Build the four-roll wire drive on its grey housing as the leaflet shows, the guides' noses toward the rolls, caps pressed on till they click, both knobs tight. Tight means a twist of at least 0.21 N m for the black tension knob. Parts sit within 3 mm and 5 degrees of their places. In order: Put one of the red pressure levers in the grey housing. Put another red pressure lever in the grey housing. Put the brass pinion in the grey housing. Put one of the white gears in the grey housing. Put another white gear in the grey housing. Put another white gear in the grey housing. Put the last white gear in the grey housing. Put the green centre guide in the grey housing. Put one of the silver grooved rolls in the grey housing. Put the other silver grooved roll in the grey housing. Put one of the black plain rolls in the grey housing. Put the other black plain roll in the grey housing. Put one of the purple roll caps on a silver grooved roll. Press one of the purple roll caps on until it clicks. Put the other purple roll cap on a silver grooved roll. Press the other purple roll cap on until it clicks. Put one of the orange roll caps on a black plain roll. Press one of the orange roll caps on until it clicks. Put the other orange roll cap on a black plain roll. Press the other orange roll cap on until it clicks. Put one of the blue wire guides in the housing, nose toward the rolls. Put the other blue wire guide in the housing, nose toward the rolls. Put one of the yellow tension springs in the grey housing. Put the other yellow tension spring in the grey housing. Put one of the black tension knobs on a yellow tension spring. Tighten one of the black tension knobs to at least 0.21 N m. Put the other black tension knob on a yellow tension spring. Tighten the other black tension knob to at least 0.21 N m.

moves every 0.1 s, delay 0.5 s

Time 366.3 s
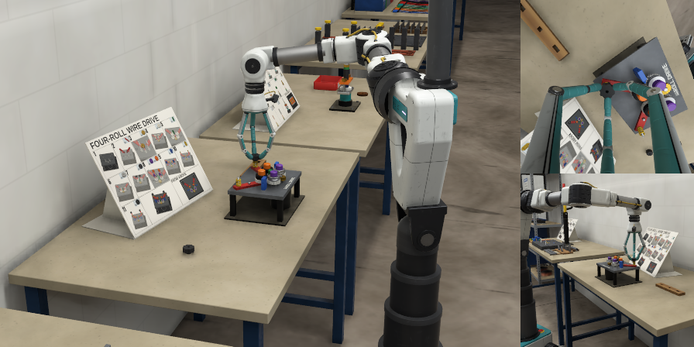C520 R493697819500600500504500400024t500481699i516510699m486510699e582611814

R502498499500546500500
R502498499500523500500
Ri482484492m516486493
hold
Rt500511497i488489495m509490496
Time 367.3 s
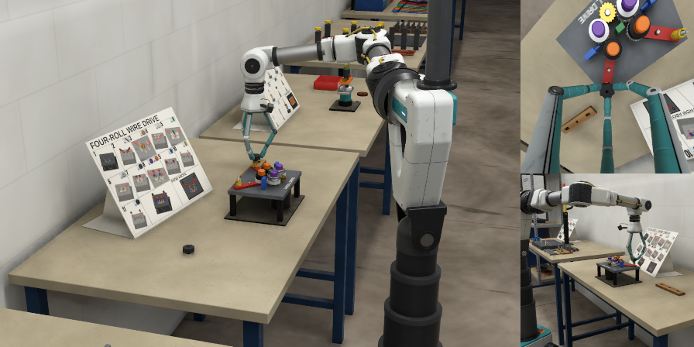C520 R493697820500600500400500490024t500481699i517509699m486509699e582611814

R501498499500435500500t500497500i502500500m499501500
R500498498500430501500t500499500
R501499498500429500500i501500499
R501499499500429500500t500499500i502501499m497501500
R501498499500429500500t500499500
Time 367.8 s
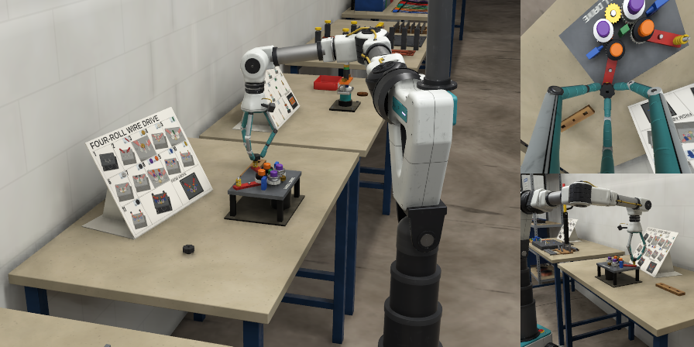C520 R493697820500600500403500478028t500479699i518511700m483510699e582610814

R501498499500429501500i501501500e499503500
R501498499500429501500t500499500
R502498499500429501500m499500500
R501498499501429500500
R501499499501429500500
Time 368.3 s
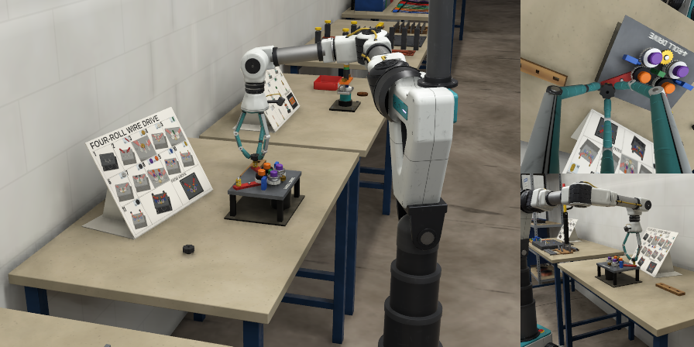C520 R493697820500600500471500404032t500477699i520511699m482511699e582611814

R501499498500429500500e498502500
R501498498500429500500
R501498499500429500500
R501498499500429501500
R501499499500429500500e499502500
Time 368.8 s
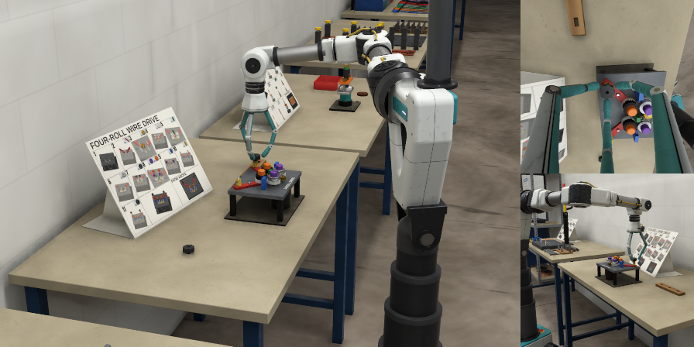C520 R493697820500600500573500432036t500475699i521512699m479512699e582611814

R501499499500429500500
R501498499500429500500
R501498499500429500500e499504501
R502498499500429500500
R501498498500429500500
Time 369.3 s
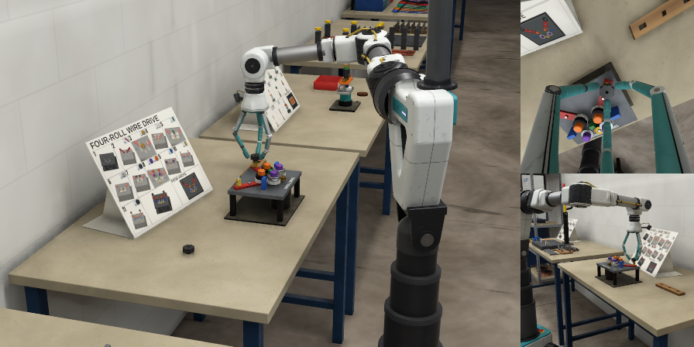C520 R493697820500600500594500535036t500475699i521512699m479512699e582611814

R501500499500429500500
R501499499500429500500
R501498499500429500500
R502498499500433500500e499503500
R501498499500454500500
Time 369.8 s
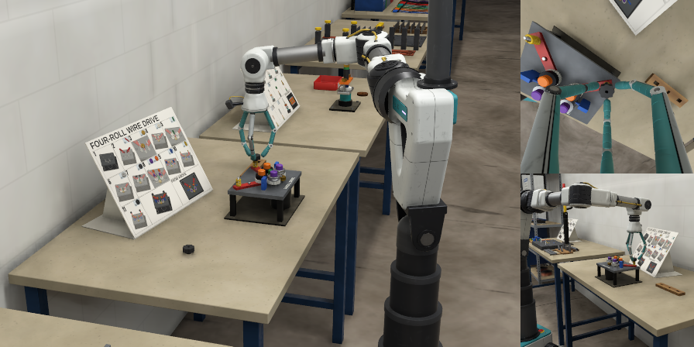C520 R493696820500600500510500599036t500475699i521512699m479512699e582612814

R501498499500477500500
hold
hold
hold
R501499498500502500500t500502500i499499500m502499500
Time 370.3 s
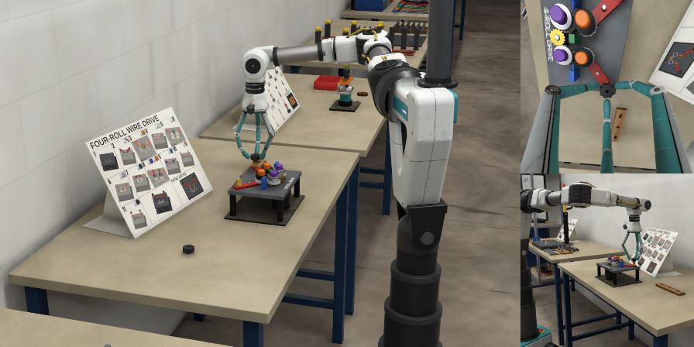C520 R493697820500600500416500554036t500475699i521512699m479512699e582612814

R501499498500504500500t500504500i497498500m504498500
R501499499500507500500
R501498499500512500500t500504501i497498501m504498501
R501498499500529500500t500504500i497498500m503498500
R501498499500547500500t500499500i500501500m504497500
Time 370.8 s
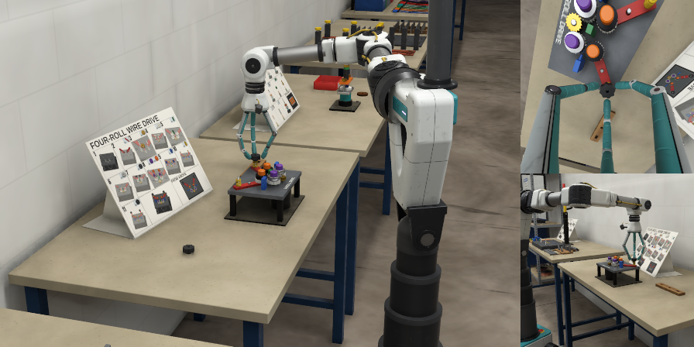C520 R493697820500600500407500536036t500476699i521512699m479512699e582612814

R501499499500559500500t500506498i492497497m507495497
R501499499500562500500t500513496i485492495m514491495
R501499498500563500500t500516495i483490494m516489493e499502500
R501498499500564500500
R501498499500564500500m516488493
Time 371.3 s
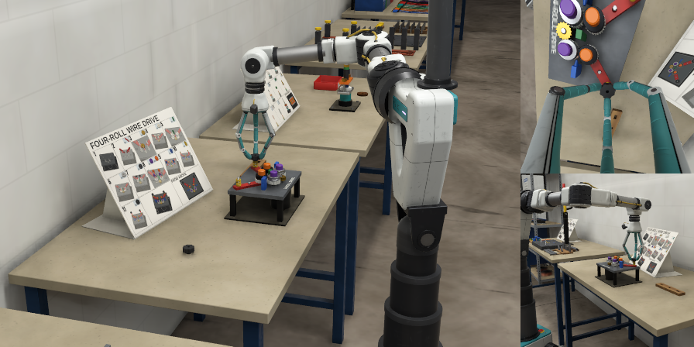C520 R493697820500600500419500559027t500480700i518510700m484510700e582612814

R501498499501564500500
R501498499501564500500i484490494e499501500
R500498499501564501500
R500498499500564501500t500515495i483490493m517487492
R501498499500564500500t500516495i482489493m519486492
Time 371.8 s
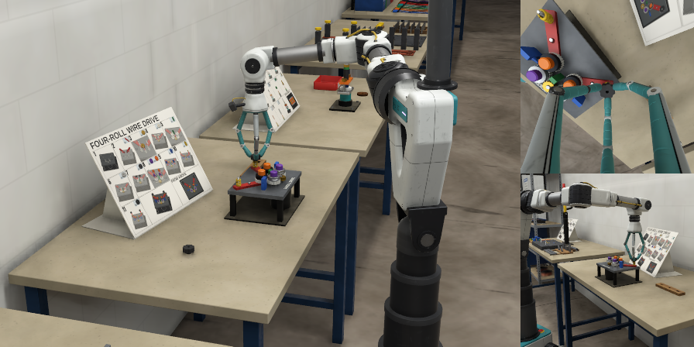C520 R493697820500600500503500600024t500481699i516509699m486510699e582612814

R500498500500565500500e498503501
R500498500500565500500
R501498500500564500500
R501499500500564500500
R501498500501564500500
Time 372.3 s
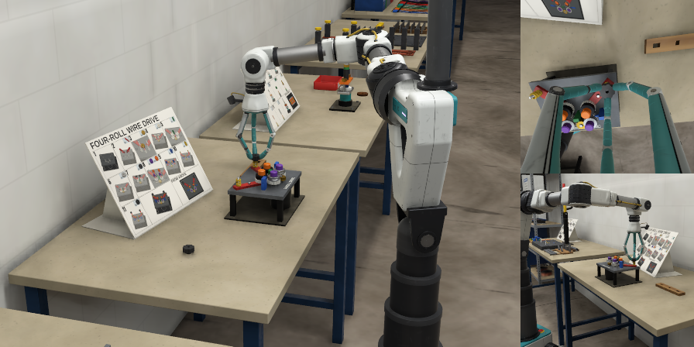C520 R493697819500600500586500552023t500481699i516509699m485509699e582611814

R501498500501562500500i482487493m519485491
R501498500500550500500
R501498500500537500500e499503500
R501498500500528500500
R502498500500525500500
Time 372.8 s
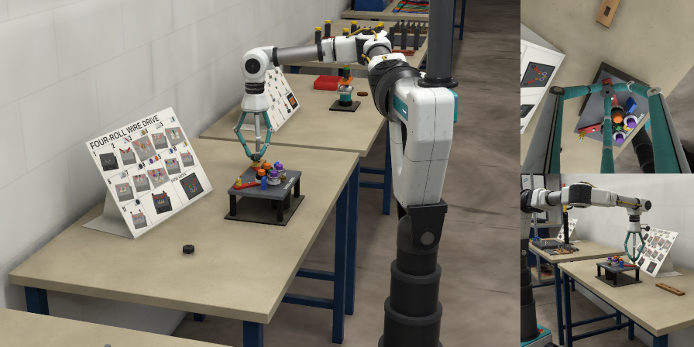C520 R493697819500600499590500456023t500482699i516510699m485510699e582611814

R502498500500524500500
R502498500501524500500i481489493m517484492
R502498500501524500500
R502498500500524500500
R502498500500524500500
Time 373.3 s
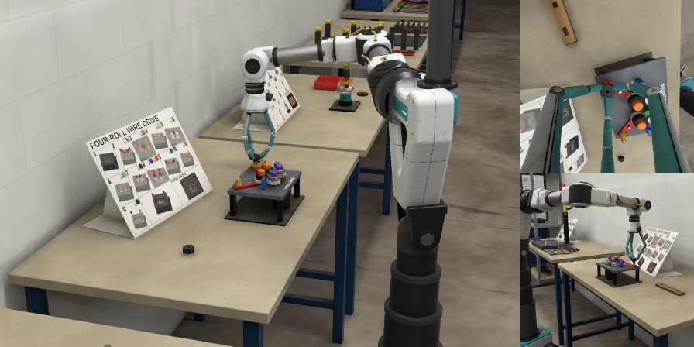C520 R493697819500600500543500410023t500482699i517509699m486510699e582611814

R502498500500524500500m517483491
R502498500500524500500
R502498500500524500500
R502498500500524500500
R502498500500524500500e500503500
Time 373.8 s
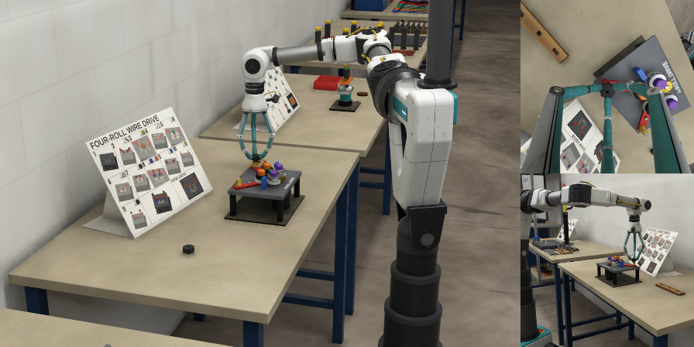C520 R493697819500600500506500400023t500482699i517509699m486510699e582611814

R502498499500524500500i479490493m516482492
R502498499500524500500
R502498499501524500500i479491492m515481492
R502498499500523500500
R502498499500519500500
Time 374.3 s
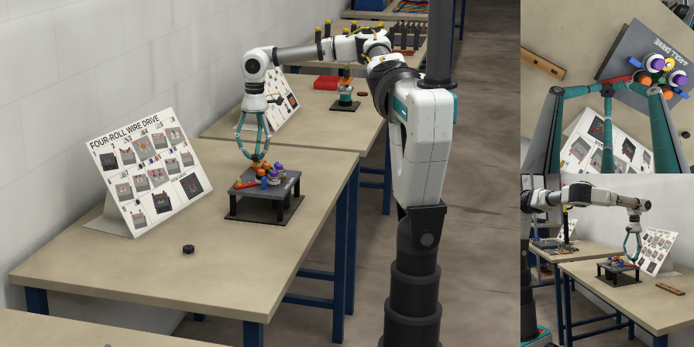C520 R493697819500600500469500405023t500482699i517508699m486510699e582611814

R502498499500514500500i478492492m514480492
R502498499500510500500
R502498499500508500500
R502498499500508500500i477493492m513478491
R502498499500508500500
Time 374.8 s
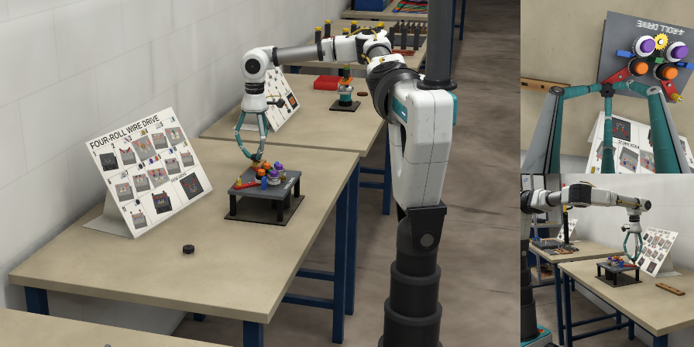C520 R493697820500600500438500422024t500482699i518508699m487510699e582611814

R502498499500509500500
R502498499500509500500i477494493m513478492
R502498499500509500500
R502498499500508500500
R502498499500508500500i476495492m512477491
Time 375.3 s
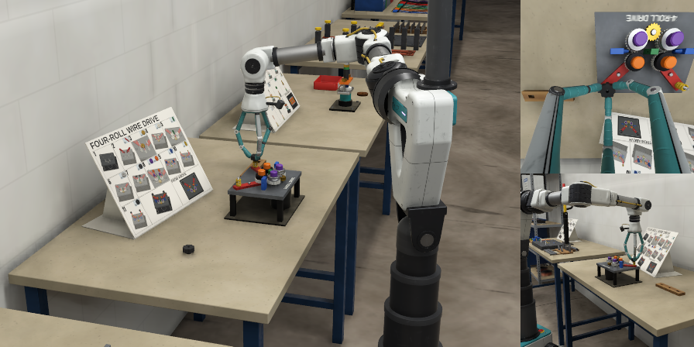C520 R493697820500600500427500432024t500482699i518508699m487510699e582611814

R501498499500498500500
hold
hold
hold
hold
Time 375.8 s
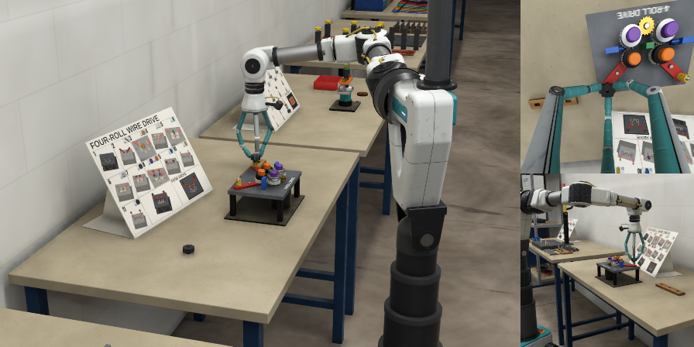C520 R493697820500600500419500442024t500482699i518508699m487510699e582611814

R502498499500499500500t500509497i485497496m509489496
R502498499500494500500t500502500i497499500m501498500
R502498499500477501500t500499500i501500500m499500500
R501498499501459501500t500499500i501501500m499500500
R501499499501447500500t500498499i502501499m499500499
R501499499501443500500t500497500i502501500m498501500
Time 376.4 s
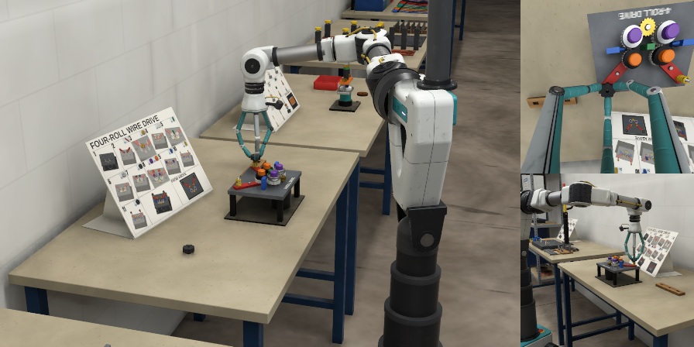C520 R493697820500600499421500439024t500481699i518508699m486510699e581611814

R501499498500442500500i502500499m498501499e499503500
R501498498500442500500i501500500
R501498498500442500500t500499500i501501500m497501500
R500498499500445500500
R501498499500462500500t500499500
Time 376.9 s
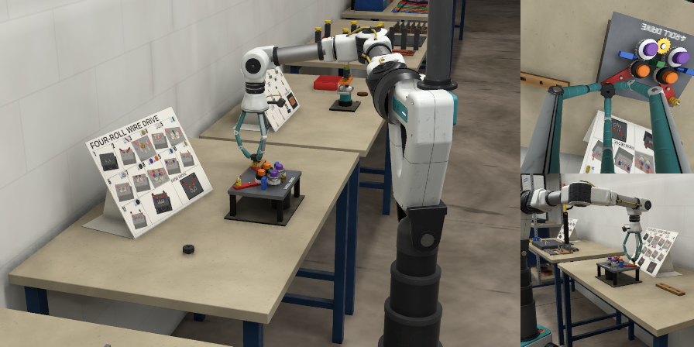C520 R493697820500600500453500412029t500480699i520511700m483511699e582610814

R501498499500481501500
Ri500501500
hold
hold
R501499499500502500500t500501501i498499501m501499501
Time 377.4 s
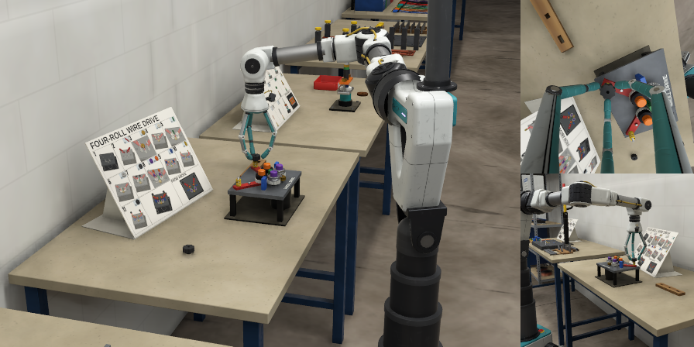C520 R493697820500600500540500408034t500477699i522511699m480512699e581610814

R502499499500504500500t500504501i496498501m503498501
R502499499500507500500t500504500i496498500m504497500
R501498499500510500500t500506500i495497500m505497500
R501498499500515500500t500506500i494497500m501499500
R501498499500520500500t500501499i498499499m501499499e497505501
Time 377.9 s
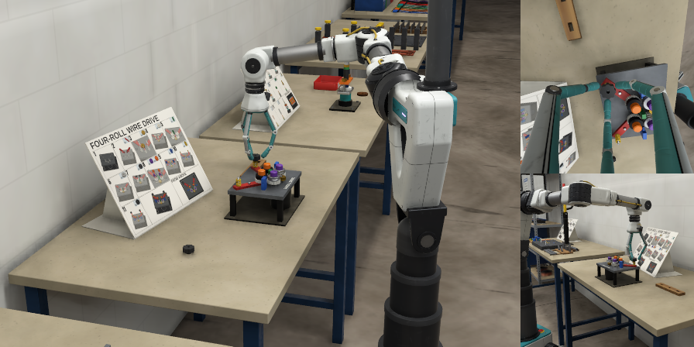C520 R492697820499600500555500416035t500476699i521512699m480512699e582610814

R501499499500523500500t500506497i490495496m509493496
R500498498500523500500t500511496i484493494m516489494
R501499498500523500500i483493494
R501498499500524500500t500512497i481495494m515488495
R501498499500524500500t500513496i478495493m514486494
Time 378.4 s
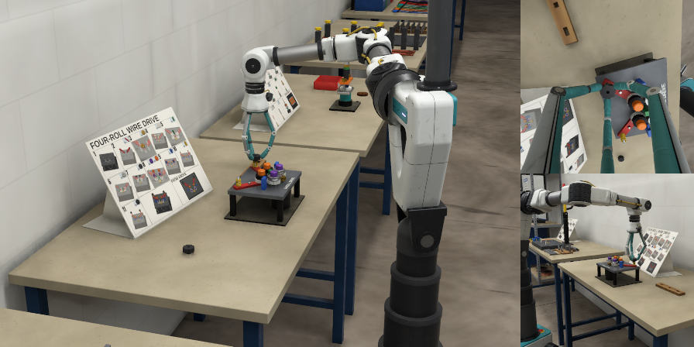C520 R493697820499600499544500410026t500482700i518510701m483511700e582610814

R502498499500524500500t500515495i474496492m515483493
R502498498500524500500t500516495i472497491m514480492
R501498498500524500500i473499491m514478492
R500498498500519500500i473502492m513475492
R500498498500514500500i472504492m512474492
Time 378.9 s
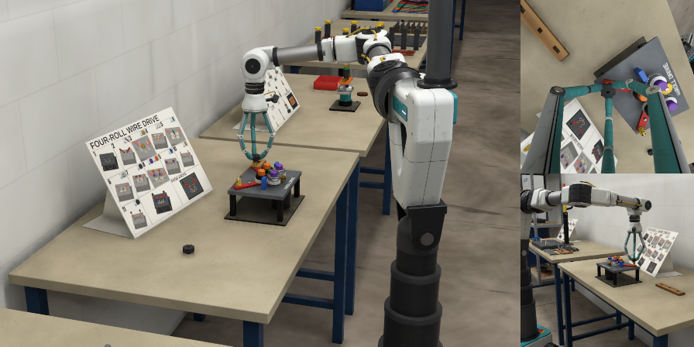C520 R492697820499600499509500400024t500483699i519506700m487512699e582611814

R501498498500510500500i471506492m512473491
R501498499500500500500
hold
hold
hold
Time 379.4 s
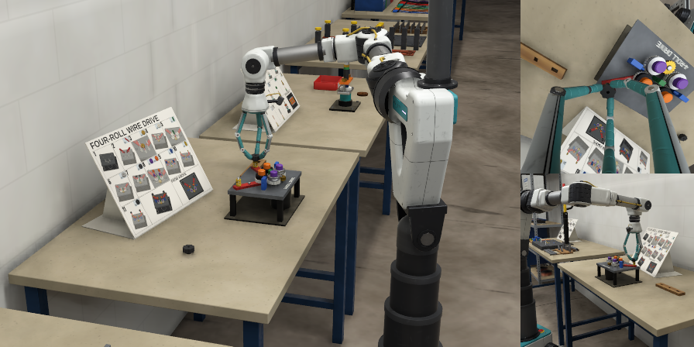C520 R493697820500600500474500403023t500484699i519502699m488514699e582610814

hold
R501499498t501513496i476499493m516482493
Rt500506498i490500497m506491497
Rt500499500i500501500m499500500
R501498498i500502500m499500500
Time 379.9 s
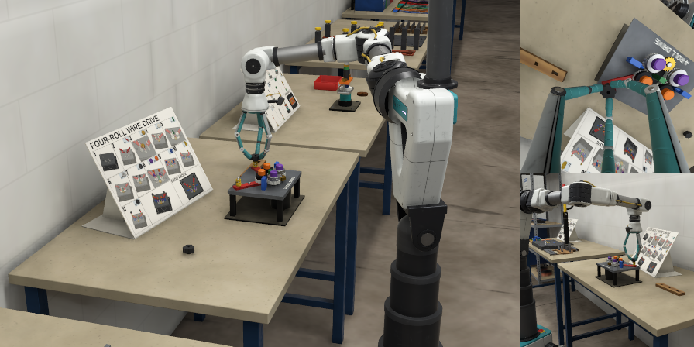C520 R493697820500600500472500404023t500484699i518502699m486513699e582610814

Rt500499500i501502500m498500500
R501496499t500498500i501503500m498500500
R501490499500499500500t500497500i502503500m497501500
R500483497500497500500t500494500i503507500m495501500
R498473492500488500500i502507500m495500500
R495467484500477500500i500506500m497499500
R488468470500464500500t500499500
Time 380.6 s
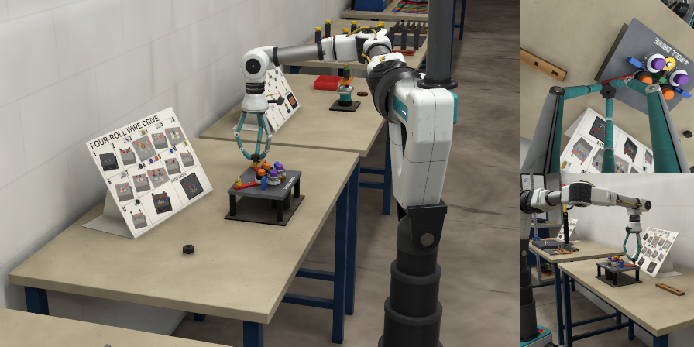C520 R493697820500600500471500404027t500482699i521502699m484514699e582610814

R483475456501455500500
R479486447501451500500
R477495443500449500500
R476500442500449500500
R477502442500449500500i500501500
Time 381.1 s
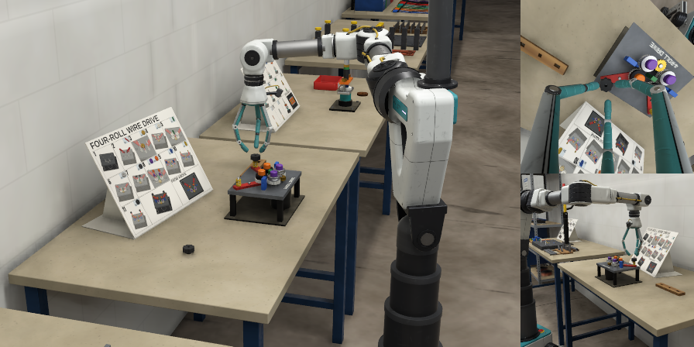C520 R492689818500600499484499401038t500475699i523511699m478514699e582610814

R477504442500449500500
R477506443500449500500
R477509443500449500500
R477512443500449501500e458513487
R478516444500449500500
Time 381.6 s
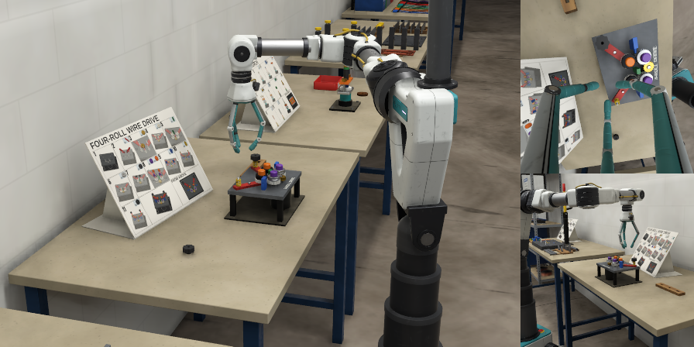C520 R482683796500600500556500417038t500475699i523512699m478514699e570614814

R478518445500449501500
R479522446500449500500
R479524447499448500500
R479524448499448500500
R479524448500449501500
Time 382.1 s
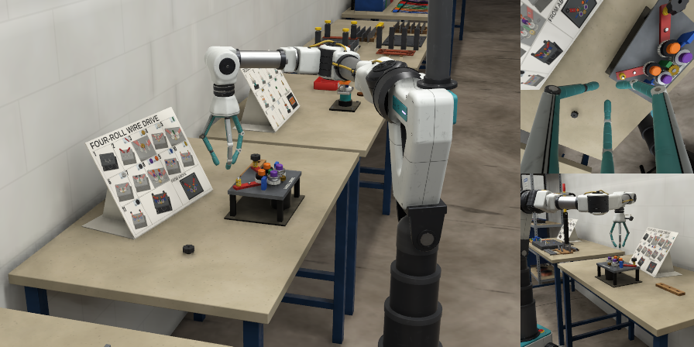C520 R471687770500600500599500483039t500475699i523513699m478514699e550621809

R479525448500449501500
R480526448500449501500e465514470
R481528452500451501500e469513471
R483529458500455501500e474512473
R488530468500462501500
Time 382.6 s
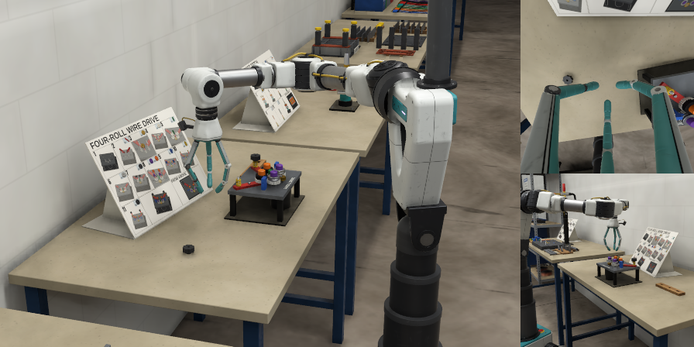C520 R461697746501600500580500560039t500475699i523513699m478514699e531628800

R492529477500471501500
R496525487499482501500
R499520494
R500513498500497500500
R501508499
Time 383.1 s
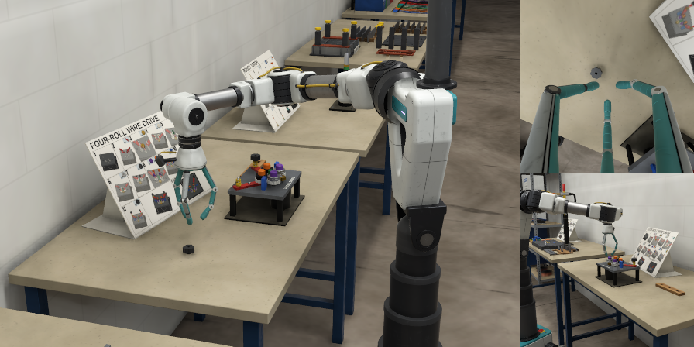C520 R451710724500600500516500599039t500475699i523513699m478514699e515635786

hold
R501501499
hold
hold
hold
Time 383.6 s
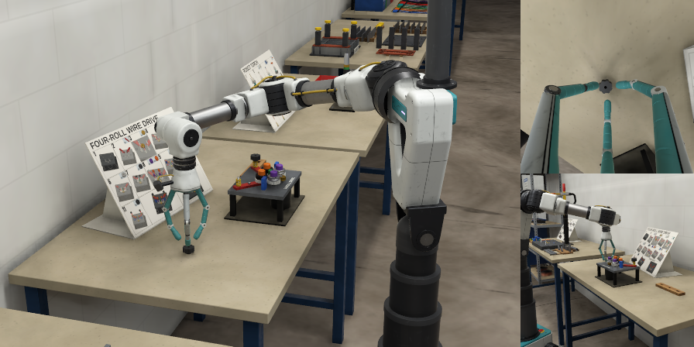C520 R448721718500600500488500599039t500475699i523513699m478514699e511639781

R501500498
R502502496
R502507496
R502511497
R501510499
R501507499
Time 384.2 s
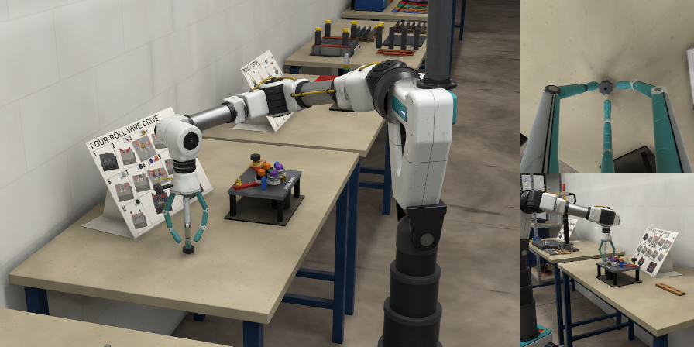C520 R448723718500600500487500599039t500475699i523513699m478514699e511640780

R501503499
hold
hold
hold
Rt500504500i496498500m504497500
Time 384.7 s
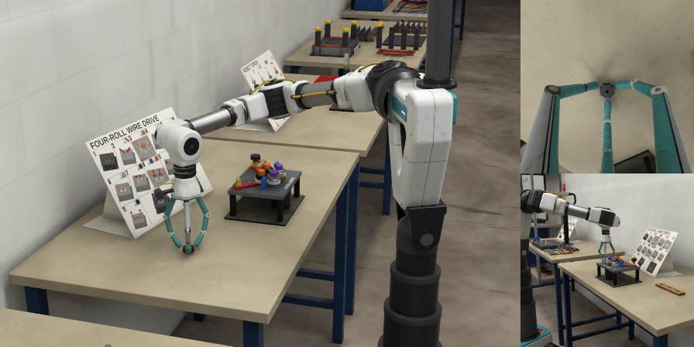C520 R449726717500600500487500599039t500475699i523513699m478514699e511641779

hold
Rt500504500i496498500m504497500
Rt500504500i496498500m504497500
Ri496498500m504497500
Rt500499500i496498500m500499500
Rt500504499i495497498m506496498
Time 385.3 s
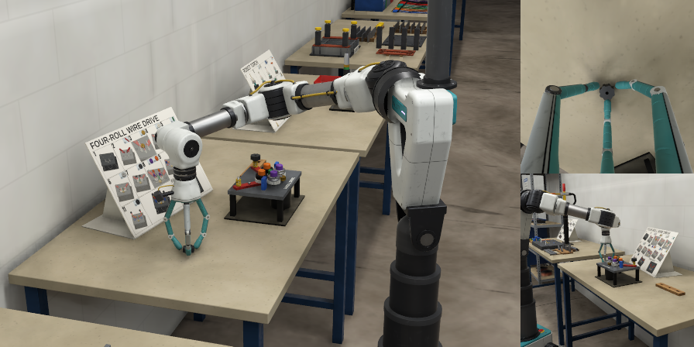C520 R449727717500600500487500599034t500477699i521512699m480512699e511642779

Rt500510497i489493496m513493495
Rm514493495
hold
R502495500m512493496
R503488501500498501500
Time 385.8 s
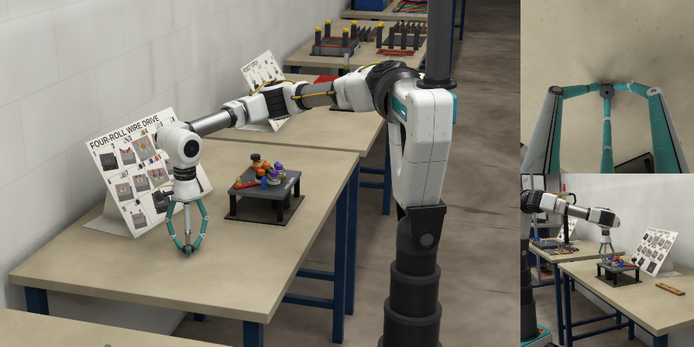C520 R449727717500600500487500599027t500479699i517510700m482510700e511642779

R506480508500493501500
R511474518500485500500
R517471531500476500500
R523469542500470500500
R527469548500466500500i489493496m513493496
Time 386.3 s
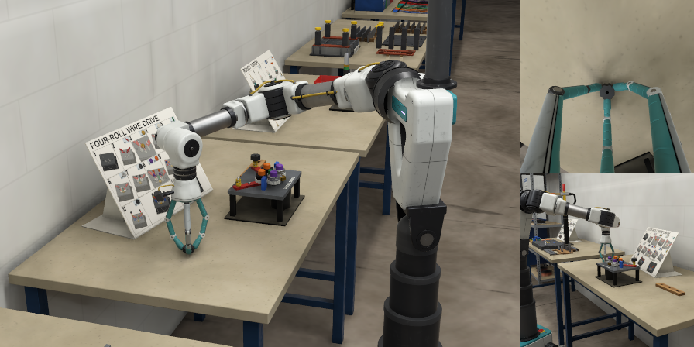C520 R449727717500600500487500599025t500481699i516510699m484509699e511642779

R529470552500464499500t500511497i487492495m515492495
R529471552500464499500t500512496i485491494m516491494
R529471552501464499500t500513496i484491494m517490494
R529471552501463500500
R529471552501463500500
